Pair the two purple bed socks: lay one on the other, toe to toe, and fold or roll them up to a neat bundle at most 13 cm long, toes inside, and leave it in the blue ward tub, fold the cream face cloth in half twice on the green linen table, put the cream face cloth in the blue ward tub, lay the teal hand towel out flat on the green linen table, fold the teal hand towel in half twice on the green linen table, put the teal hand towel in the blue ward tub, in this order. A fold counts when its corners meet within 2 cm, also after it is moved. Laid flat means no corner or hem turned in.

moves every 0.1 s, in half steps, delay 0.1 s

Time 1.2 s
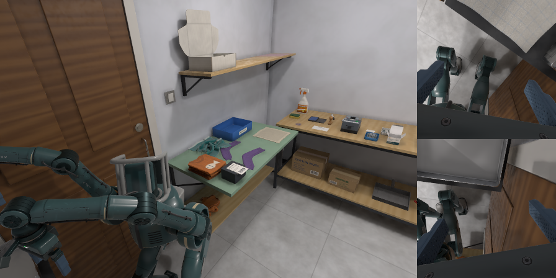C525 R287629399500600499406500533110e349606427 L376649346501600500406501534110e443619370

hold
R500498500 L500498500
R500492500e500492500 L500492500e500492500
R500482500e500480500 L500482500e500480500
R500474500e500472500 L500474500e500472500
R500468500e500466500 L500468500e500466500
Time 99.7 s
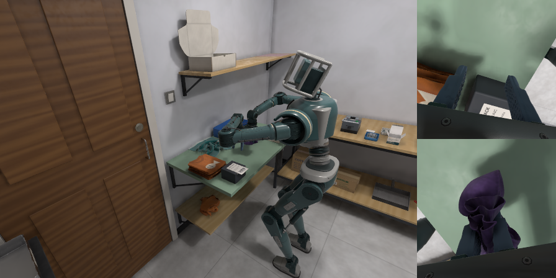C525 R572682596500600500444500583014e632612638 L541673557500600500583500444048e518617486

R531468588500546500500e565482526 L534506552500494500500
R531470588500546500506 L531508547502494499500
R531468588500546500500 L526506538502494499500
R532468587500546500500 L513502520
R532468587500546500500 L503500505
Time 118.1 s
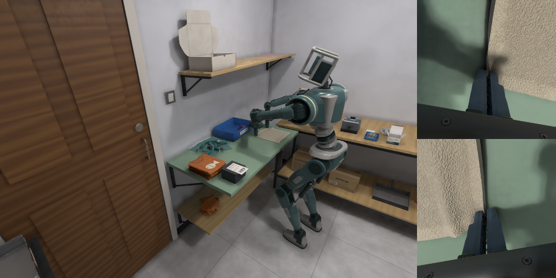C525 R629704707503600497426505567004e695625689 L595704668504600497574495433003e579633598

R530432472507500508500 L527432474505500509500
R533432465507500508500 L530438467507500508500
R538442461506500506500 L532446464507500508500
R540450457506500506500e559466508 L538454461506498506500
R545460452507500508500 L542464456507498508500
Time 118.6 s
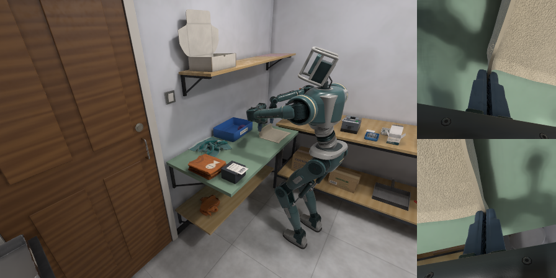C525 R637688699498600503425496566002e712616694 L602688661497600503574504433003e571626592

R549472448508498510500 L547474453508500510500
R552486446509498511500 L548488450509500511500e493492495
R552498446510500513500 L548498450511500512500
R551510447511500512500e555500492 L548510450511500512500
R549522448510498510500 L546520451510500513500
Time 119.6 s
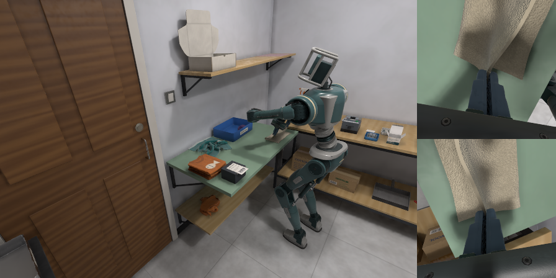C525 R664690672477595520428469563002e742618691 L627691636476595520571531437002e572630592

R506508494501500502500
hold
hold
L498500501501500502500
hold
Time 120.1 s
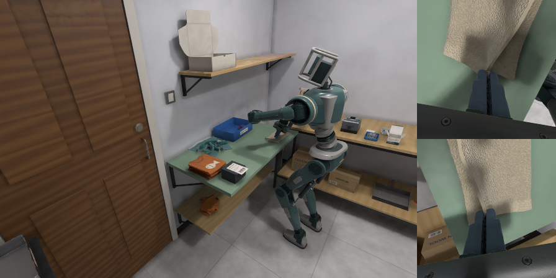C525 R666694670475594522429467562002e744620690 L628694634474594522571534438002e573633593

hold
R500504500503500501500 L502500499501500502500
R506516494508500507500 L504512495506500506500
R512528489513500511500 L510524492512500509500
R515532485514500513500 L511528491514500513500
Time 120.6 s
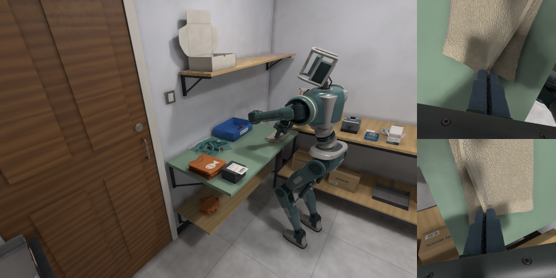C525 R666696669472593525430462560002e744621690 L629696634471592525570538439002e574633594

R515530485514500513500 L510526492514500513500
R509518491 L506516494
hold
hold
R500500500501500502500
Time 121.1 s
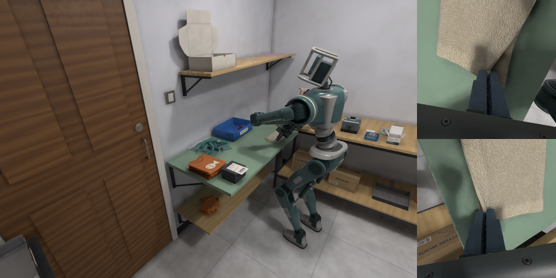C525 R669701667466588532433453557002e747627688 L631700632465588532567547443002e578638596

L501500502501500502500
Le503494505
L500500500
hold
hold
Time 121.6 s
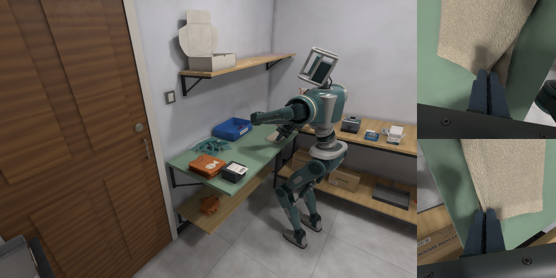C525 R669701667465588532433452557002e747627688 L631700632465588532567548443002e579637596

hold
L497500499
hold
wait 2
R500500500500500500522 L500500500500500500521
hold
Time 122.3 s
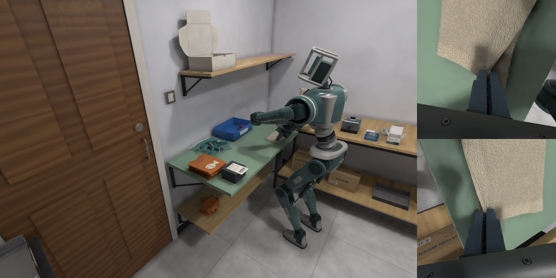C525 R669701667465588532433453557002e747627688 L630700632465588532567547443002e578637596

hold
hold
hold
hold
R504492495493500492500 L506490494495500496500
R516472487482500480500 L516472484488500486500
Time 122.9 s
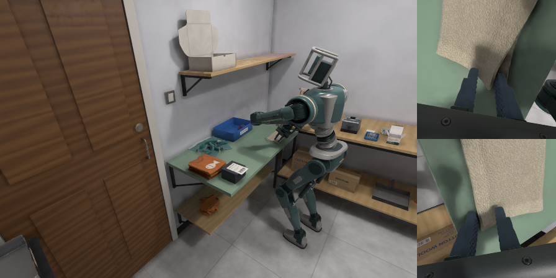C525 R669701667465588532433453557024e747627688 L630700632465588532567547443023e578637596

R522458490475500471500 L518460479478500478500
R524454503470500466500 L513456479472498470500
R521456521468500467500 L506458483467498466500
R516460537471498468500 L497464486465498462500
R509470532477498476500 L495474491475498471500
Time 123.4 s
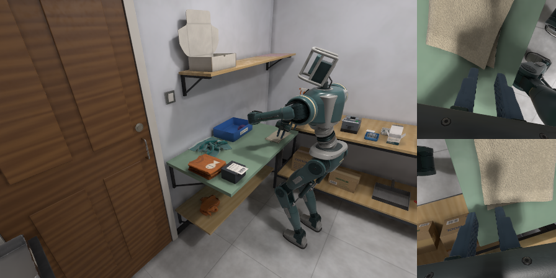C525 R674691667490599510425485564024e747617690 L634690627486598512575518436023e572633591

R502486512 L498488497488498486500
hold
hold
hold
R500500500
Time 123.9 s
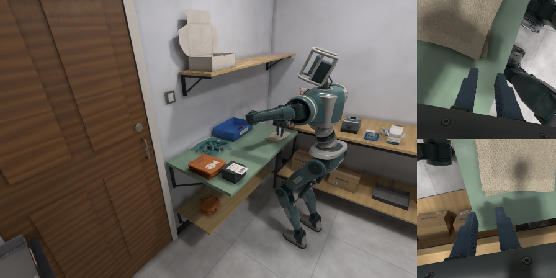C525 R675686671500600500423500564024e745614691 L633686626500600500577500436023e569632587

R500500500500504500523 L496500500500498500540
R497500504500526500500e497494502 L471490505500488500540
R494502506498548501500 L443480513500478500540
R490502506498558501500 L433476515500474500540
R490502506500560500500 L431476515500474500540
